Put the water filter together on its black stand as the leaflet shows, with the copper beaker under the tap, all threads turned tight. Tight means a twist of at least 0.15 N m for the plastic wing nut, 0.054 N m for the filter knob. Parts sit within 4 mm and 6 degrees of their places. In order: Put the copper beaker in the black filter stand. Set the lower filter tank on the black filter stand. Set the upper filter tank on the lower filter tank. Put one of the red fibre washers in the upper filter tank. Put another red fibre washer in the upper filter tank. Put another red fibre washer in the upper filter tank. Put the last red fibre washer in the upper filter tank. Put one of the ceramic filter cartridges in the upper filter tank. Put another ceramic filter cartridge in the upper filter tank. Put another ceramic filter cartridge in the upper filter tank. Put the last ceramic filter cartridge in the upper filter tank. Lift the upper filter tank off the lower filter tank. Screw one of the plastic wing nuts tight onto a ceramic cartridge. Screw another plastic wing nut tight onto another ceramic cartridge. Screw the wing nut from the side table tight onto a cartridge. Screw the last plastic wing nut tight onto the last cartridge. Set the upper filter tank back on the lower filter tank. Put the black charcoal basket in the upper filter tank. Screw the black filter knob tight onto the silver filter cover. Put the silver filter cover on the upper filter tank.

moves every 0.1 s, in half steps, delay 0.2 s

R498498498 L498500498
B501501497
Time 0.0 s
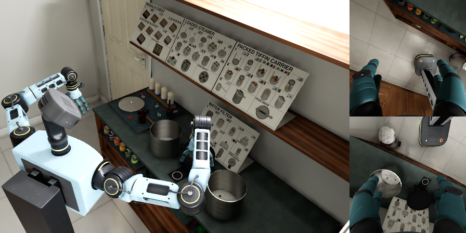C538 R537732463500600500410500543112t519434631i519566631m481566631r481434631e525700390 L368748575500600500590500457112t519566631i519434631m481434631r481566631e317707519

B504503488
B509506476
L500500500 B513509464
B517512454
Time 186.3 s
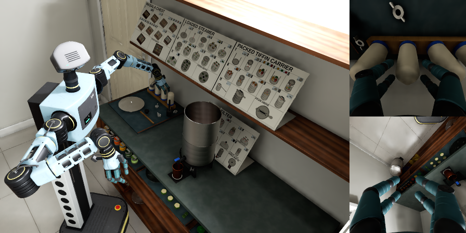C538 R454740445529596495517500599030t518477631i519523631m481523631r481476631e375705407 L493796708531592524438500578055t518536631i519465631m481464631r481536631e418711658

Lt500495500i500505500m500505500r500495500
Lt500495500i500505500m500505500r500495500
Lt500495500i500505500m500505500r500495500
Lt500495500i500505500m500505500r500495500
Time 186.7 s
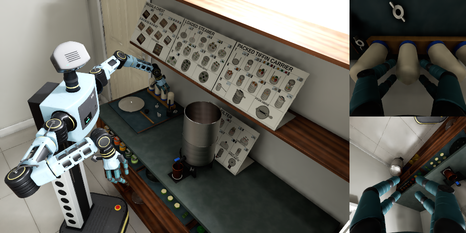C538 R454740445529596495517500599030t518477631i519523631m481523631r481476631e375705407 L493796708530592524438500578046t518531631i519469631m481469631r481531631e418711658

Lt500495500i500505500m500505500r500495500
Lt500499500i500505500m500505500r500495500
Lt500501500i500501500m500505500r500495500
Lt500496499i500506499m500505499r500495499
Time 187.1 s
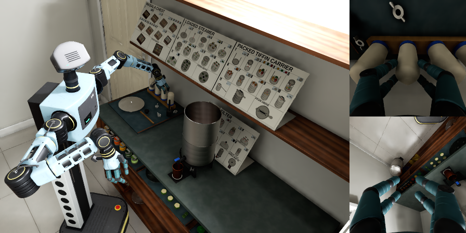C538 R454740445529596495517500599030t518477631i519523631m481523631r481476631e375705407 L493796708530592524438500578037t518526631i519473631m481474631r481526631e418711658

Lt500489497i500515496m500514496r500486496
Lt500486496i500519494m500517494r500482494
hold
L498498498
hold
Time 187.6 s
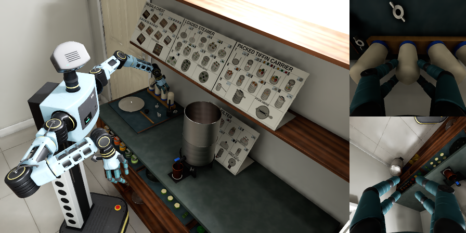C538 R454740445529596495517500599030t518477631i519523631m481523631r481476631e375705407 L493796708530592524438500578034t519525631i519475631m481476631r481524631e418711658

hold
L498492498
L498484500
L498470500
L498458500
L496454498
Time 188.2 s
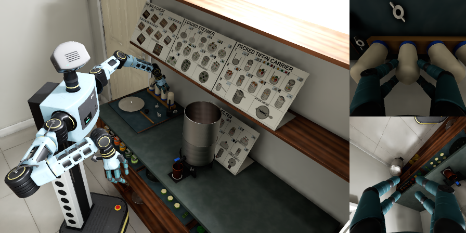C538 R454740445529596495517500599030t518477631i519523631m481523631r481476631e375705407 L493796708530592524438500578034t519525630i519475631m481476631r481524631e417711658

L496456496i500519494m500517495r500483495e480496507
L484466488e468494507
L471476477t500486496i500522492m500519493r500480493
L449482455t500485495i500524491m500522492r500478492
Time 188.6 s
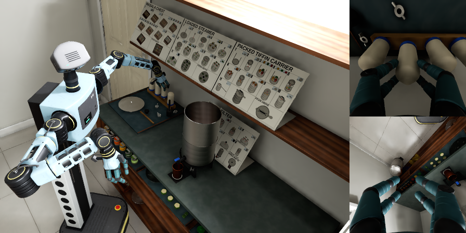C538 R454740445529596495517500599030t518477631i519523631m481523631r481476631e375705407 L493789708530592524438500578034t519525630i519475631m481476631r481524631e413711659

L436480436500502500500t500484495i500525490m500523491r500477491
L434470412500506500500
L445458396500510500500
L465444383500514500500
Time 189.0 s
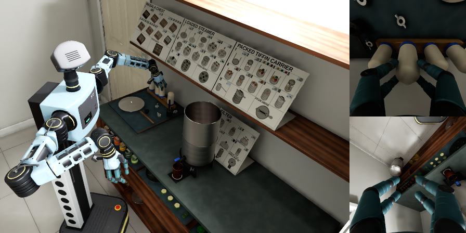C538 R454740445529596495517500599030t518477631i519523631m481523631r481476631e375704407 L486786702530592524438500578034t519525630i519475631m481477631r481523631e402711661

L484434375498518500500
L496428372498520500500
L500426372498520500500
L504424372498520500500e494502498
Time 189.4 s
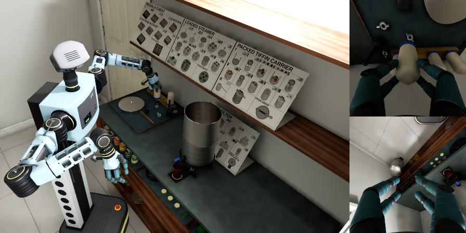C538 R454740445529596495517500599030t518477631i519523631m481523631r481476631e375704407 L480778684532592523443499582033t519525630i519475631m481477630r481523631e388710660

L508424374498520502500
L519420381498520502500
L533418385498522502500
L551414387498522500500
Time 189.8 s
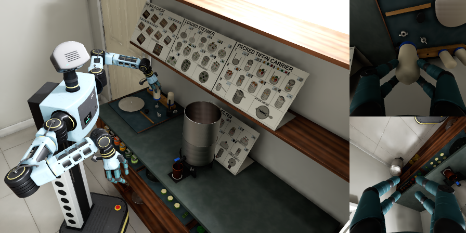C538 R454740445529596495517500599030t518477631i519523631m481523631r481476631e375705407 L480765663535592519453499588033t519525630i519475631m481477630r481523631e385710659

L563410390498522500500
L569408392498522500500
L569408396498522500500
L567410400500522500500
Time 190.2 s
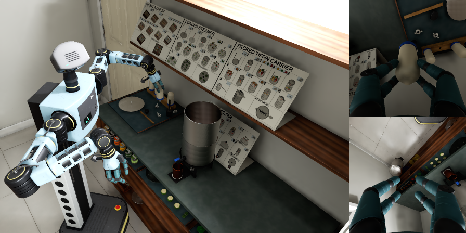C538 R454740445529596495517500599030t518477631i519523631m481523631r481476631e375705407 L488751644536592515464499593033t519525630i519475631m481477630r481523631e396708661

L565410402500520498500
L563410402500520498500
L563410402500520498500
L565410402500520500500e607460449
